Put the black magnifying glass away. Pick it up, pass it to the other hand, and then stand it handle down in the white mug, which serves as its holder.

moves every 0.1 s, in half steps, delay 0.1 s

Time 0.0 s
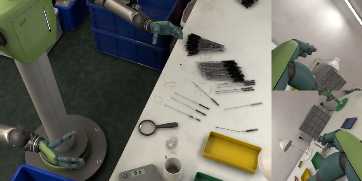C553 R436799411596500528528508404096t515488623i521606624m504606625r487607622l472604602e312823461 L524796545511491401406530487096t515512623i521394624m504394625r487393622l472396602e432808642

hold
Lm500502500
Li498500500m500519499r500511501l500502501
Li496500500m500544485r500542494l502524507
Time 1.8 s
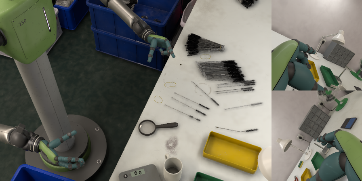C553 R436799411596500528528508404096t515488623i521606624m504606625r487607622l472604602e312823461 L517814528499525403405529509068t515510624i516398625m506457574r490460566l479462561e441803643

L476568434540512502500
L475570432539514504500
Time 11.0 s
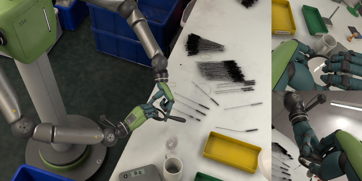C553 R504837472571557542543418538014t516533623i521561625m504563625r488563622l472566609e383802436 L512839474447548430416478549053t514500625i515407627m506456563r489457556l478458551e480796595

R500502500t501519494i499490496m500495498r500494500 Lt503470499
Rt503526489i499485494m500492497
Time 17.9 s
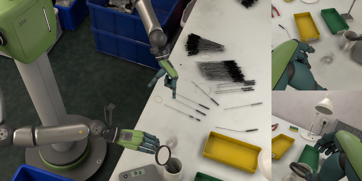C553 R501823429560580509577446465056t515511624i521582626m504582626r487583621l473585609e370788419 L518825494463579451411484543072t515512623i516395624m506456574r490460566l479461560e486777609

R490478497e489484487
R496488499e495492494
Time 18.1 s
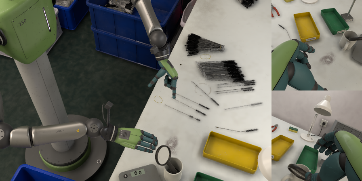C553 R500820428559580509577447465056t515511624i521582626m504582626r487583621l473585609e369787418 L518825494463579451411484543072t515512623i516395624m506456574r490460566l479461560e486777609

Re500496497
hold
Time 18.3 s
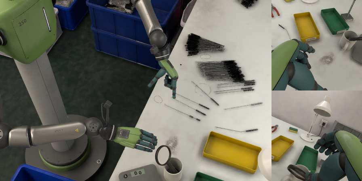C553 R500819428559580509577447465056t515511624i521582626m504582626r487583621l473585609e369786417 L518825494463579451411484543072t515512623i516395624m506456574r490460566l479461560e486777609

R500500500
hold
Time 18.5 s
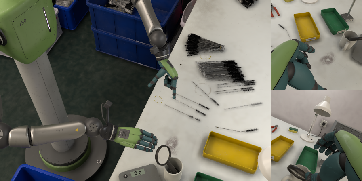C553 R500819428559580509577447465056t515511624i521582626m504582626r487583621l473585609e369786417 L518825494463579451411484543072t515512623i516395624m506456574r490460566l479461560e486777609

hold
hold
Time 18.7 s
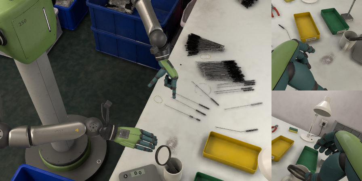C553 R500819428559580509577447465056t515511624i521582626m504582626r487583621l473585609e369786417 L518825494463579451411484543072t515512623i516395624m506456574r490460566l479461560e486777609

hold
hold
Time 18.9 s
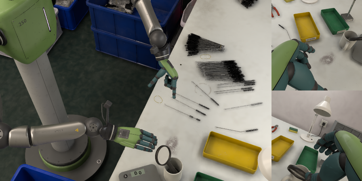C553 R500819428559580509577447465056t515511624i521582626m504582626r487583621l473585609e369786417 L518825494463579451411484543072t515512623i516395624m506456574r490460566l479461560e486777609

hold
hold
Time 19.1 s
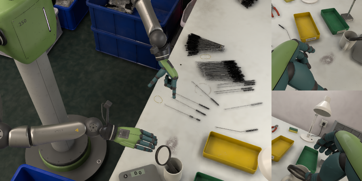C553 R500819428559580509577447465056t515511624i521582626m504582626r487583621l473585609e369786417 L518825494463579451411484543072t515512623i516395624m506456574r490460566l479461560e486777609

done
